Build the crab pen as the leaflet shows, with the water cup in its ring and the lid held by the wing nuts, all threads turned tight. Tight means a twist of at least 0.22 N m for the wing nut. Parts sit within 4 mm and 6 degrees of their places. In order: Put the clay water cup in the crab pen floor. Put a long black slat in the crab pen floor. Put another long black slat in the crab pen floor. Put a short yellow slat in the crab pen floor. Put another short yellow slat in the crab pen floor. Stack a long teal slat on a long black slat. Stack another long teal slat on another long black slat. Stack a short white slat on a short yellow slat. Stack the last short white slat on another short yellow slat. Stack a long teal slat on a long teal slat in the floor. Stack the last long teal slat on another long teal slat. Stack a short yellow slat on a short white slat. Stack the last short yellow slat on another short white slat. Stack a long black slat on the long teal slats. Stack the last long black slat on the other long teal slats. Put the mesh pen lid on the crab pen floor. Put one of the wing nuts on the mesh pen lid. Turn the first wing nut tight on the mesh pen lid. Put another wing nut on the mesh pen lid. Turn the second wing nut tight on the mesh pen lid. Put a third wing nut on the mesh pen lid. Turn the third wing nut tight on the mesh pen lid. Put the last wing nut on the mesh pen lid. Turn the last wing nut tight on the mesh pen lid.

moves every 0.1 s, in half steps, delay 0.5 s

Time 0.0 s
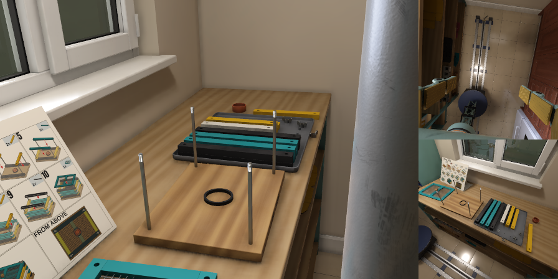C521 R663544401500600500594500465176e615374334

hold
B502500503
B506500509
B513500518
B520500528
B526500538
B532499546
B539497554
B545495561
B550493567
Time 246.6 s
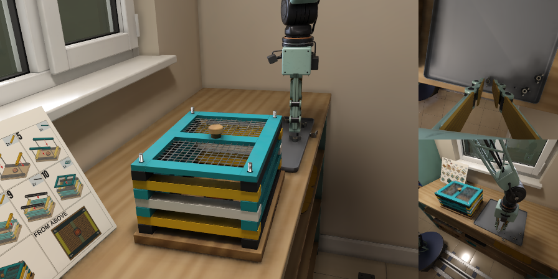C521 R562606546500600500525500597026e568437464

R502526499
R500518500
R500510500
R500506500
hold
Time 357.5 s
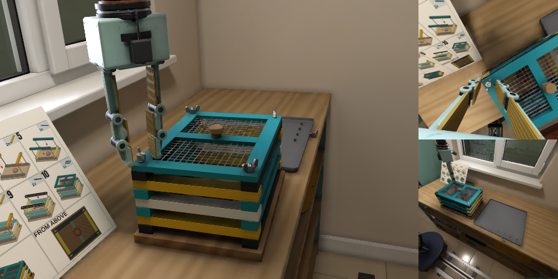C521 R464572424500600501574500567044e508384385

R500500500500418500500
R500498500500418500500
R500500500500416500500
R500500500500416500500
R500500500500416500500
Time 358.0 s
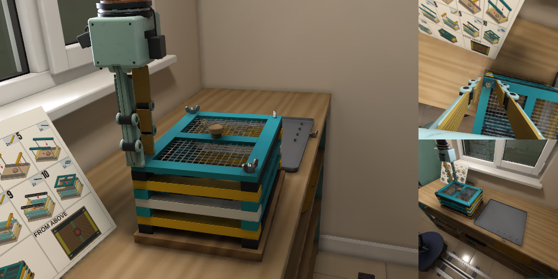C521 R463572424499600500514500599044e508384385

R500500500500418500500
R500500500500418500500
R500500500500416500500
R500500500500416500500
R502500499500418500500
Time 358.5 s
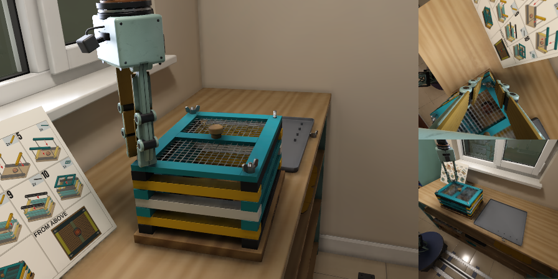C521 R464571424500600499441500580044e508384386

R500500500500420500500
R500500500500444500500
hold
hold
R500500500501500502460
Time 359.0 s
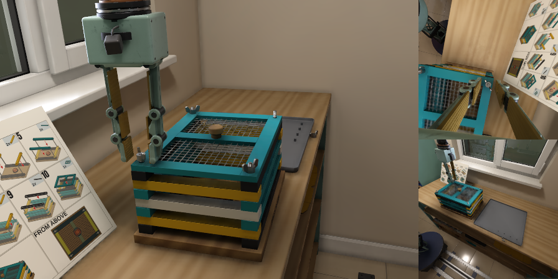C521 R463571424500600499401500516044e508385386

R500500500500500500460
R500500500500500500460
R500502500500500500460
R502500499500500500470
hold
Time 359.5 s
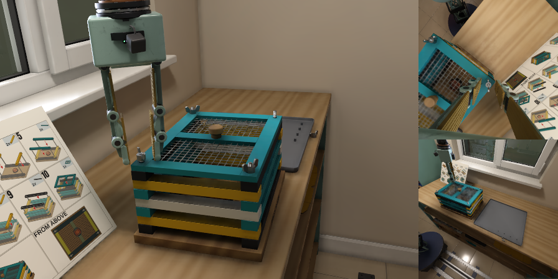C521 R463571424500600499403500476044e508384385

hold
hold
R500500500500534500500
R500500500500568500500
R500500500500582500500
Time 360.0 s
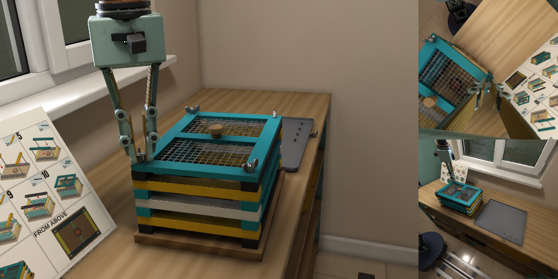C521 R463572424500600500403500476016e507385386

R500500500500582500500
R500500500500582500500
R501500502500584500500
R501500502500584500500
R500500500500582500500
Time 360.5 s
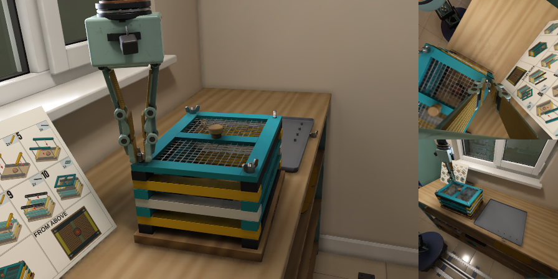C521 R463572424500600500400500508015e508385386

R500500500500582500500
R502500499500582500500
R503500501500582500500
R502500499500582500500
R502500499500582500500
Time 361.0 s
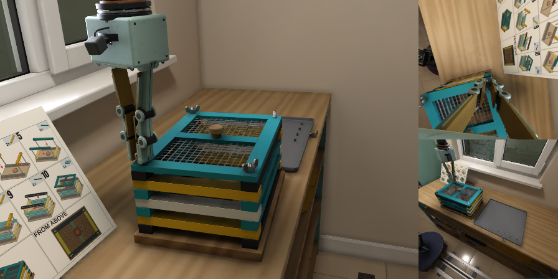C521 R463572424500600500433500575015e508384385

R502500499500582500500
R502500499500582500500
R502500499500582500500
R502500499500582500500
R502500499500582500500
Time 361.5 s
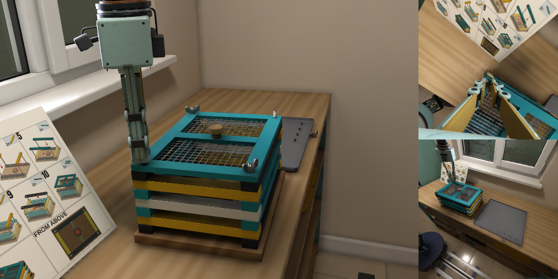C521 R463572424500600500503500600015e507384385

R502500499500582500500
R502500499500582500500
R502500499500582500500
R502500499500582500500
R502500499500584500500
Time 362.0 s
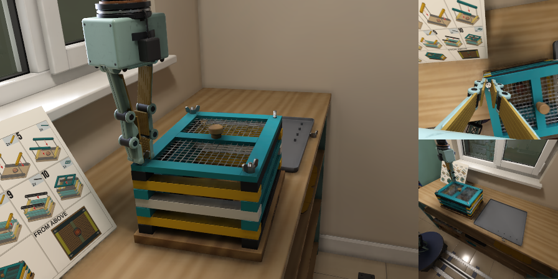C521 R463572424500600500565500576015e507384385

R502500499500582500500
R502500499500582500500
R502500499500582500500
R502500499500582500500
R502500499500582500500
